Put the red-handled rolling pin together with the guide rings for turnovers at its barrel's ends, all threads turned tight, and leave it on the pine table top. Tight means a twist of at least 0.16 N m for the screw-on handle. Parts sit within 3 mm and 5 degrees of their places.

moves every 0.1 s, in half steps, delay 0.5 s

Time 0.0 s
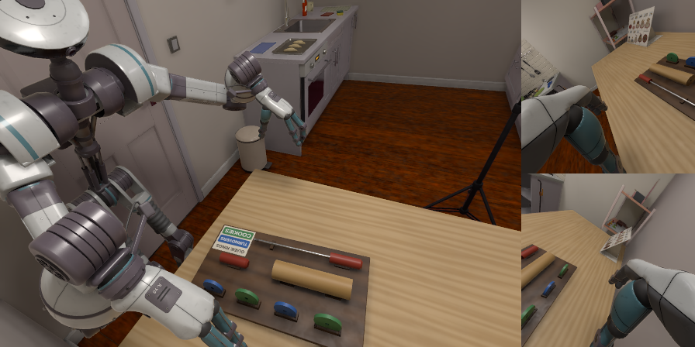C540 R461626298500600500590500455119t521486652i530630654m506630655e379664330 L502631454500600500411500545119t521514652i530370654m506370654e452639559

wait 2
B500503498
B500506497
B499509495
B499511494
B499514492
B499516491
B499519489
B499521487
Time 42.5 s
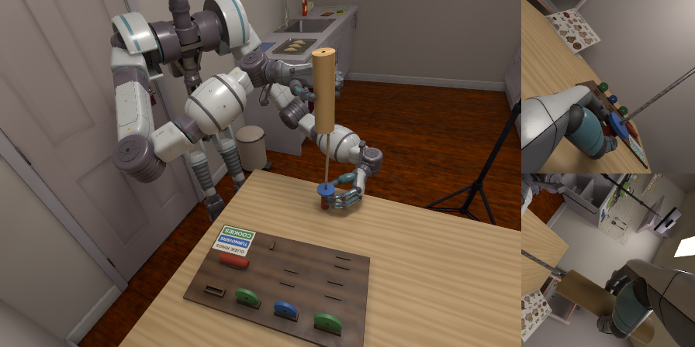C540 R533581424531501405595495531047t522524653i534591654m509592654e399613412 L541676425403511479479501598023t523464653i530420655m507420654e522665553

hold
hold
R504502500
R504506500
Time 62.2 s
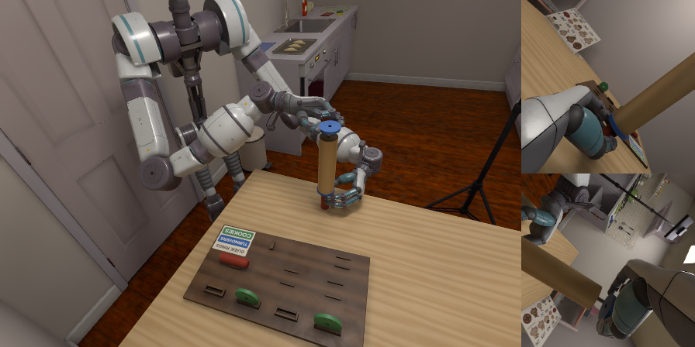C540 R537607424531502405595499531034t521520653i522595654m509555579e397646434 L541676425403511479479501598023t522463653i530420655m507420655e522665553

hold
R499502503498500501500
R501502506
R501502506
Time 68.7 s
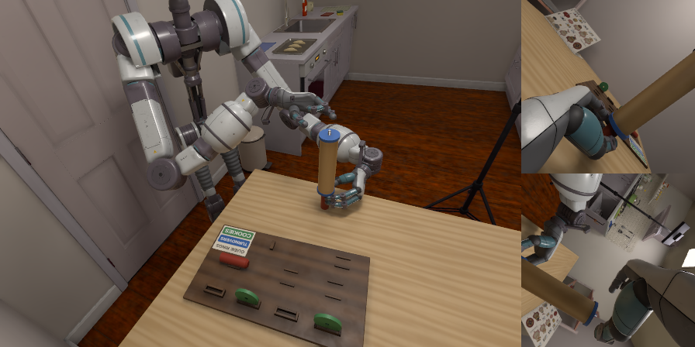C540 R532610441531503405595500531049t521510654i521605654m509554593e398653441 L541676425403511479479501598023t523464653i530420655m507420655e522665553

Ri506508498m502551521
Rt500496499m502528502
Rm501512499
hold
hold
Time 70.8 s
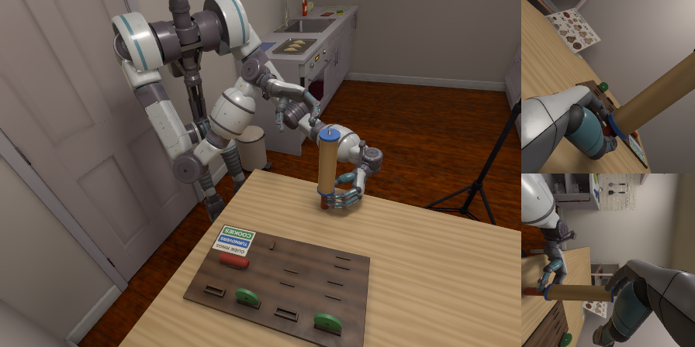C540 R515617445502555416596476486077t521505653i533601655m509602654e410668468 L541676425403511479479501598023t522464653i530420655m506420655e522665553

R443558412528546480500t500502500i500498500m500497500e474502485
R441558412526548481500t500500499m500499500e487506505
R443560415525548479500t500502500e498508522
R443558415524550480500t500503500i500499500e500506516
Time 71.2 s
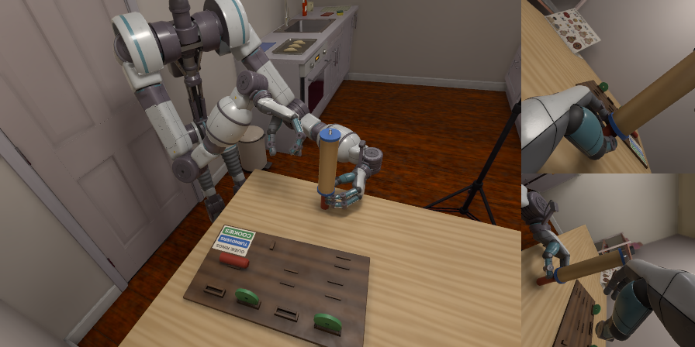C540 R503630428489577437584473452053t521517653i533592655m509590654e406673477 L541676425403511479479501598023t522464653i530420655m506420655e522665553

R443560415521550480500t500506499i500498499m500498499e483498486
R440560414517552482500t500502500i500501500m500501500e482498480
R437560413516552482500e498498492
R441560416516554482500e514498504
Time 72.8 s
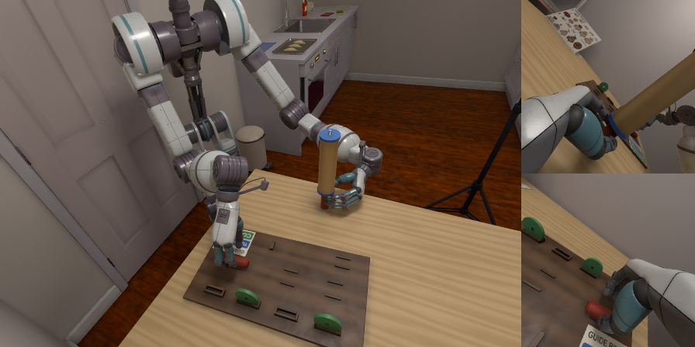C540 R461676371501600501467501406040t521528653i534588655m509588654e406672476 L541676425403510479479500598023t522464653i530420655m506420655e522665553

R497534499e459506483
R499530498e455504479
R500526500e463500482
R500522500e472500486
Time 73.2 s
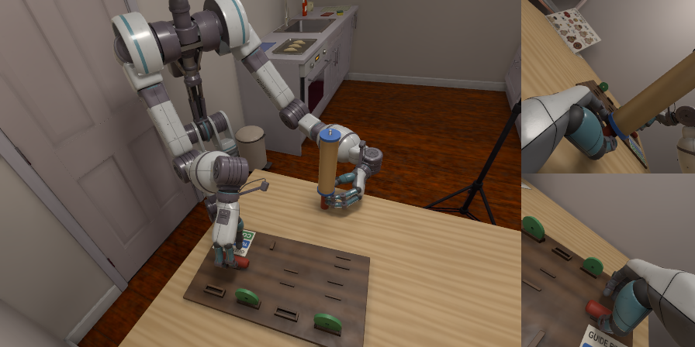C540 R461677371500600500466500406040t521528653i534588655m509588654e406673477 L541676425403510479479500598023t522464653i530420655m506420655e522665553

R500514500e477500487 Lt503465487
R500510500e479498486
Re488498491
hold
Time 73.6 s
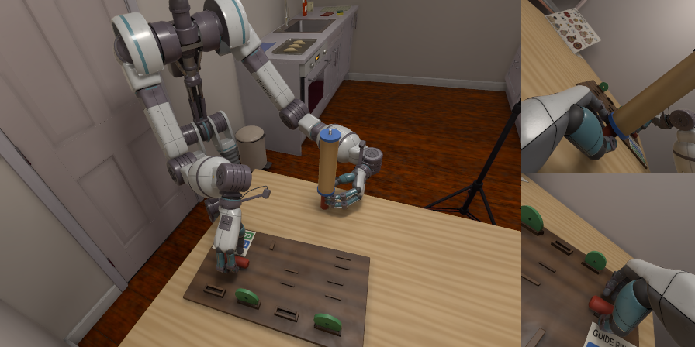C540 R461684370499600499466499406040t521528653i534588655m509588654e399674474 L541676425403510479479500598023t522464653i530420655m506420655e522665553

hold
R502500499t500503500i500496500m500497500
R502494499t500507500i500493500m500493500
Rt500510500i500490500m500490500
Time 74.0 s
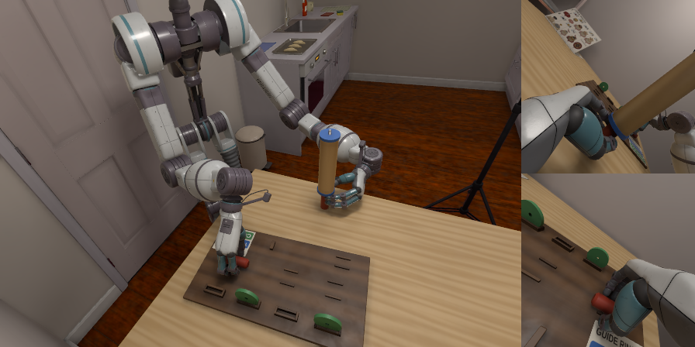C540 R461687371499600499466499406040t521528653i534588655m509588654e393674471 L541676425403510479479500598023t522464653i530420655m506420655e522665553

Rt500510500i500494500m500490500
R500498500t500499500i500499500m500499500
Rt501512496i499494498m500496497
Rt502526491i498487496m499490495
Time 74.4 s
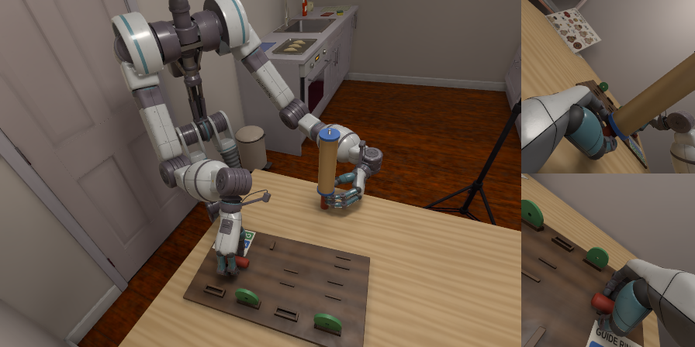C540 R461687371499600500466500406039t521528653i534588655m509588654e393673471 L540676425403510479479500598024t522464653i530420655m506420655e522665553

Rt504536486i498483494m499484493
Rt504534487
Ri498482494m499483494
Rm499483493
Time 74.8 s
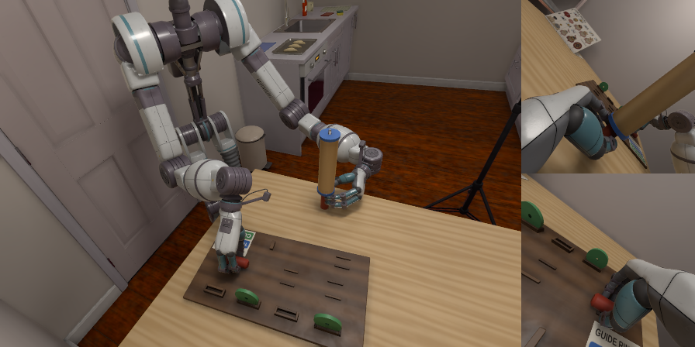C540 R461686370499600500466499406027t521533654i534581655m509580655e393673471 L541676425403510479479500598024t522464653i530420655m506420655e522665553

hold
hold
R500496500
R500490500
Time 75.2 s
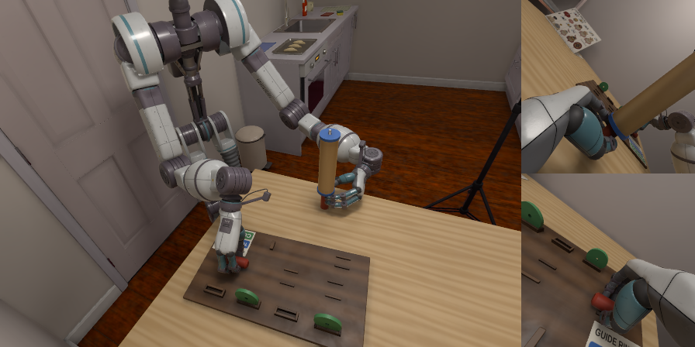C540 R461686370499600500466499406023t521536653i534580655m509580654e393673471 L541676425403510479479500598024t522464653i530420655m506420655e522665553

R502472499
R503456501499500498500
R507436505499500494500
R514428513497498490500e512492489
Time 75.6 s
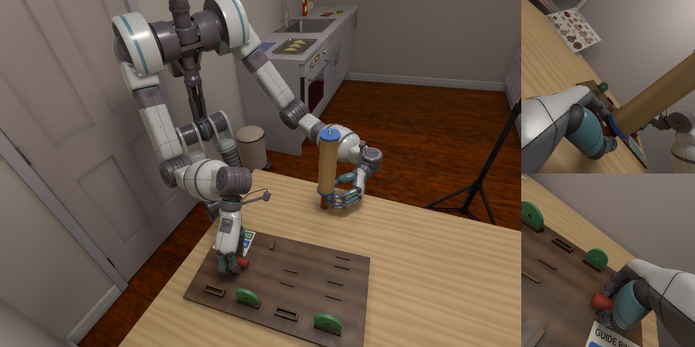C540 R461686370499600500466499406023t522536653i534580655m510580654e393673471 L541676425403510479479500598024t522464653i530420655m506420655e522665553

R525424521494496481500
R534428529492494473500e509504513
R541430534492494468500e486502499
R544432535491492466500e455496472
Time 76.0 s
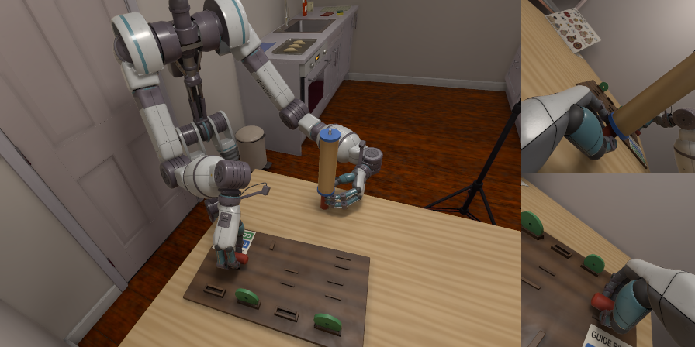C540 R461679371500600499465499406023t522536653i534580655m510580654e394672469 L541676425403510479479500598024t522464653i530420655m506420655e522665553

R545434533490492465500e439492458
R546436534492492464500e437488455
R547434536493492463500e442484456
R547436536495490462500e469492480 Lt502464486i499524491
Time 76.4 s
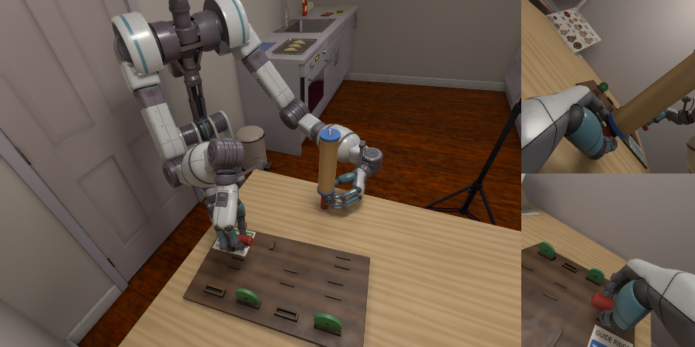C540 R468663375516598495469500405023t522536653i534580655m510580654e397672470 L541676425403510479479500598024t522464653i530420655m506420655e522665553

R547436536495490462500e494504506
R547436536495490462500e490500499
R548436533496490463500e492500498
R547438532498490462500e508506511
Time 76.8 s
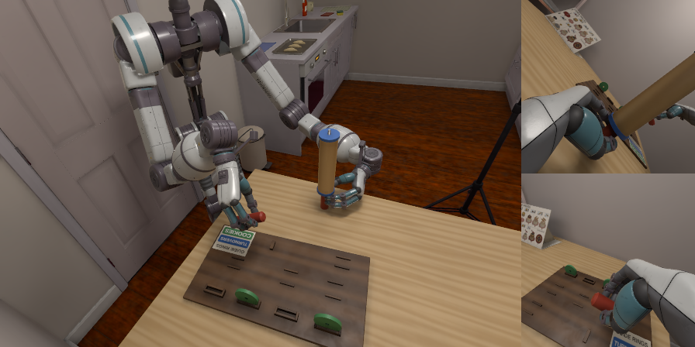C540 R478648383541591489473500404023t522536653i534580655m510580654e386671463 L540676425403510479479500598024t522464653i530420655m506420655e522665553

R547438532498488462500e504504507
R548436533498488462500e493498495
R548436533498488462500e501500502
R549438532498488462500e499498498
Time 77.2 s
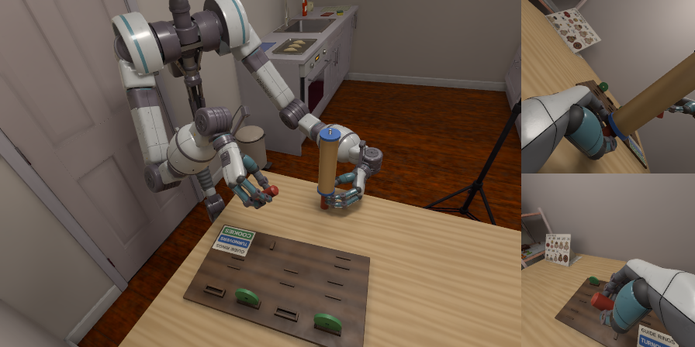C540 R489634390564576489480502402023t522536653i534580655m510580654e382670460 L541676425403510479479500598023t521464653i529420655m505420655e522665553

R549440532499486464500e495494491
R548438531499486464500e508498498
R548440531501486463500e506498494
R551440531501484463500e504494486
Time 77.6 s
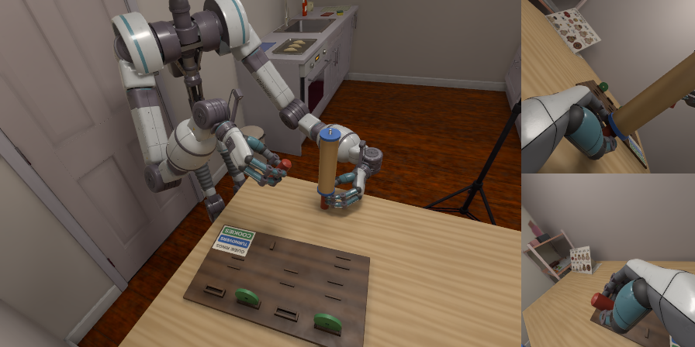C540 R500619398582556494489505401023t522536653i534580655m510580654e382670460 L541676425403510479479500598023t521464653i529420655m505420655e522665553

R551440531501484463500e513496495
R554450532500484466500e516494496
R560466536501486472500e515494494
R562480539501490477500t505533488i497482494e515492490
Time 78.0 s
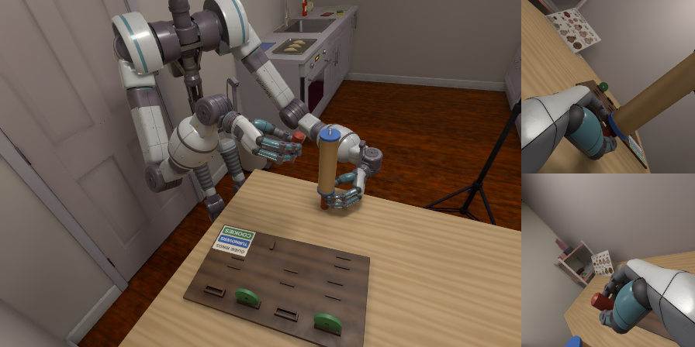C540 R511605405594533502500506400023t521536653i534580655m510580654e383669459 L540676425403510479479500598023t521464653i529420655m505420655e522665553

R556496536501494486500e512492489
R546506530501496493500e509490486
R531508520e504490486
R517510511e499492489
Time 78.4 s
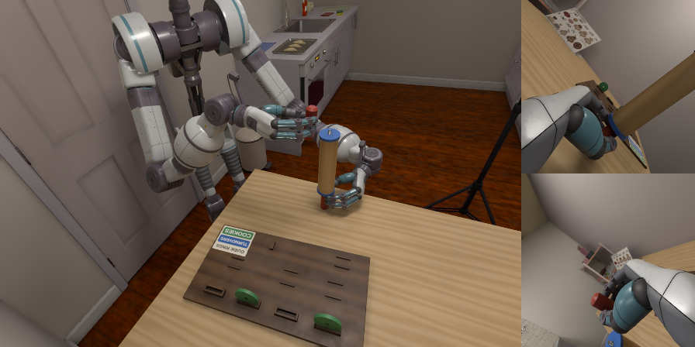C540 R522593412599510513513504401023t521536653i534580655m510580654e386668458 L540676425403510479479500598023t521464653i529420655m505420655e522665553

R510508506e499496494
R509506504
R509506504
R506504503
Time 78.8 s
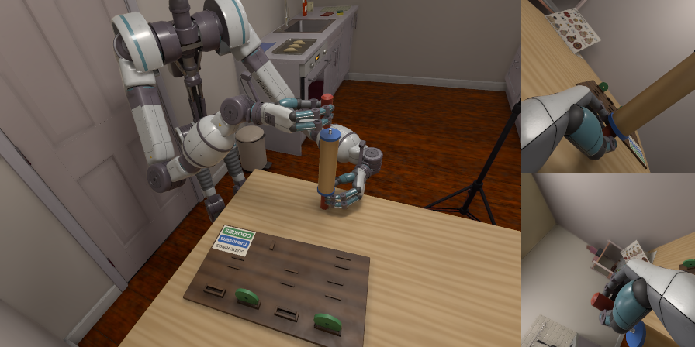C540 R533591420598500518518504402023t522536653i534580655m510580654e389666455 L541676425403510479479500598023t521464653i529420655m505420655e522665553

hold
hold
R502500499
hold
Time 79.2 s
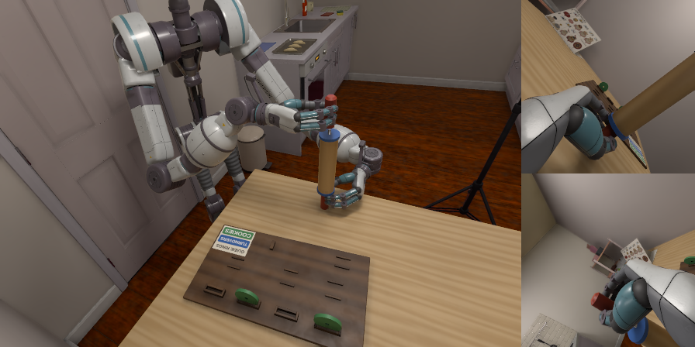C540 R535593422598500518518504402023t522536653i534580655m510580654e389665454 L540676425403510479479500598023t521464653i529420655m505420655e522665553

hold
hold
R500504500498500501500
R499506503
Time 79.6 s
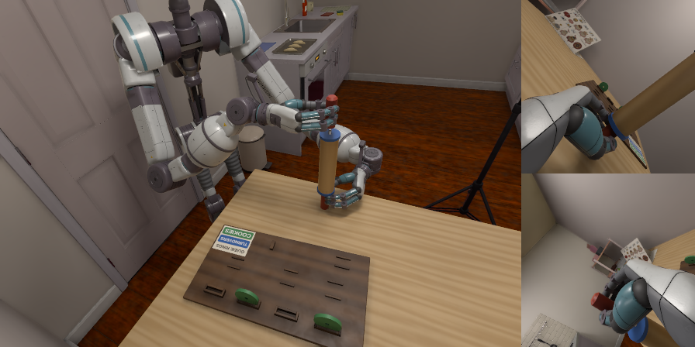C540 R536593422598500518518504402023t522536653i534580655m510580654e390665455 L540676425403510479479500598023t521464653i529420655m505420655e522665553

R502508504498500501500
R502508504
R501508502498500501500
hold
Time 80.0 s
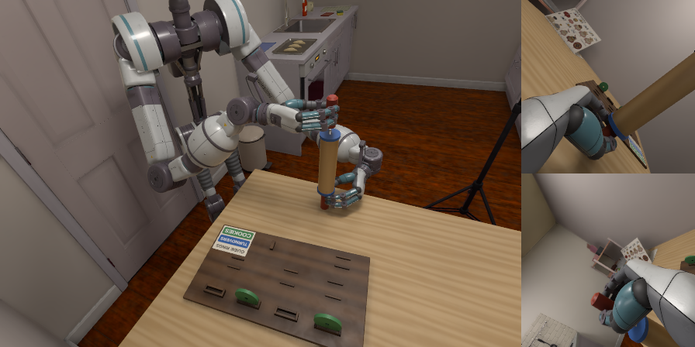C540 R536593422598501518518504402023t522536653i534580655m510580654e390665455 L541676425403510479479500598023t521464653i529420655m505420655e522665553

hold
R502500499
hold
hold
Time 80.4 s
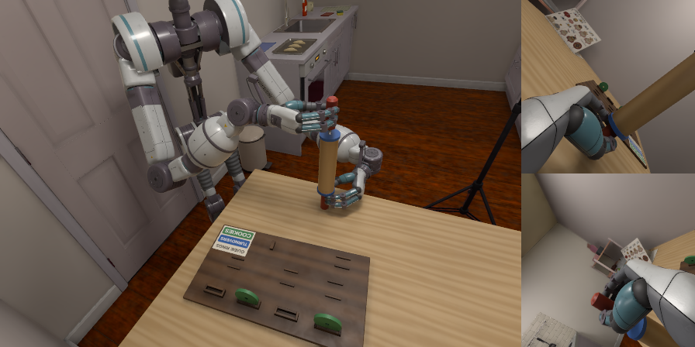C540 R536595423598501518518503402023t522536653i534580655m510580654e390666455 L541676425403510479479500598023t521464653i529420655m505420655e522665553

hold
R502504499
R502510499 Lm501513495
R502514499
R500514500
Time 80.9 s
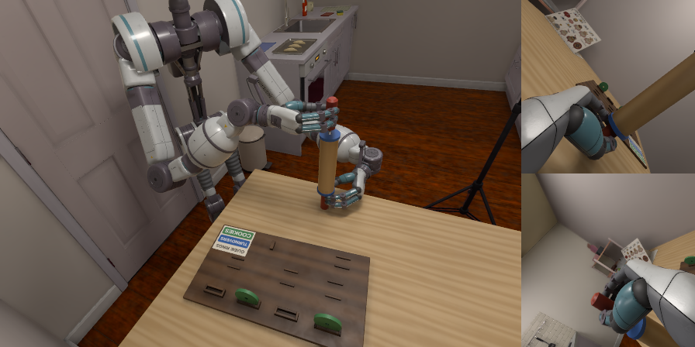C540 R536595423598502518518502402023t522536653i534580655m510580654e389666455 L541676425403510479479500598023t521464653i529420655m505420655e522665553

R500508500
R500504500
hold
R502502499
hold
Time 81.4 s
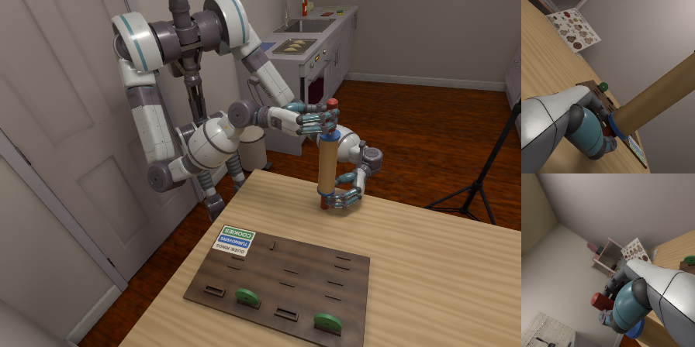C540 R537597423598502518518502402023t522536653i534580655m510580654e389666456 L541676425403510479479500598023t521464653i529420655m506420655e522665553

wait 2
R500502500
R500504500
R500506500500506500500e501504506
R501506502500512500500e509508516
